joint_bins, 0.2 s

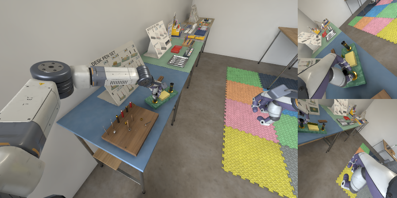R joints 136 76 -126 130 74 -68 56, 469 -300 1013, 0 1 -100, 100 1 0, 11, tips 18 28 107, 18 66 108, 6 43 74, -10 40 66, -21 39 59. L joints 90 29 -106 81 67 -45 45, 673 87 855, 0 0 -100, -93 36 0, 12, tips 17 -34 124, 23 -58 124, 5 -63 125, -10 -41 57, -22 -41 51. Torso joints 636. Head 12 44. Camera 130 17 1352, 71 15 -69, 21 -98 0

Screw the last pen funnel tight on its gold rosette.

128 128 128 128 128 128 128 31 128 128 128 128 128 128 128 128 128 128 128 128 128 128 128 121 132 139 113 184 139 26 0 127 128 127 128 128 128 129 127 128 128 127 127 128 128 128 128 128 128
